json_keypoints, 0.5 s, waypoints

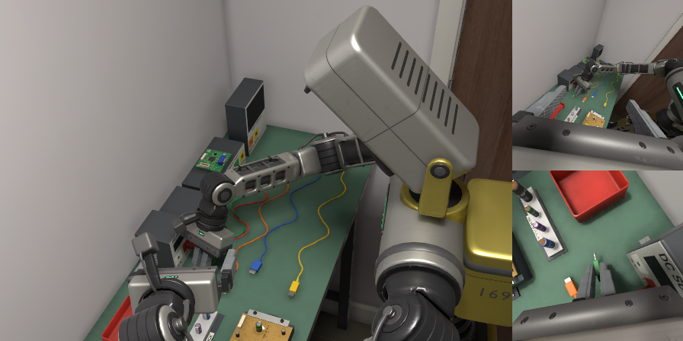R 500 -67 34, 17 40 -90, 91 -41 0, 10. L 379 186 400, 15 -89 -43, -98 -20 8, 110. Base. Camera 102 704 1071, 23 -72 -66, -97 -26 -6
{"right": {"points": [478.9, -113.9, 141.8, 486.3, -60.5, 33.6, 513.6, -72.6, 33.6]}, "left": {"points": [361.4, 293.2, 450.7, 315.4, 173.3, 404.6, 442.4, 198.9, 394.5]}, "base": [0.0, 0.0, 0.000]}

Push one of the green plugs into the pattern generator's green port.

{"right": {"points": [462.4, -148.8, 185.1, 491.4, -104.7, 76.8, 505.8, -118.7, 76.8]}, "left": {"points": [361.7, 292.8, 450.3, 315.7, 172.9, 404.2, 442.7, 198.5, 394.1]}, "base": [0.1, -0.1, 0.000]}
